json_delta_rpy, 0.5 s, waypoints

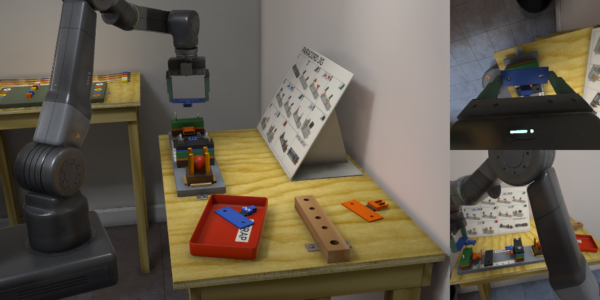R 511 310 954, 0 -1 -100, 91 -40 1, 99. Base. Camera -15 -1214 1395, 36 86 -36, 92 -40 -2

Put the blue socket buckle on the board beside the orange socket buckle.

{"arm": {"position": {"x": -7.1, "y": 13.9, "z": -16.0}, "rotation": {"roll": 0.4, "pitch": 0.1, "yaw": 9.0}, "grip": 0.85}, "base": {"forward": 0.0, "left": 0.1, "turn_left": 0.0}}
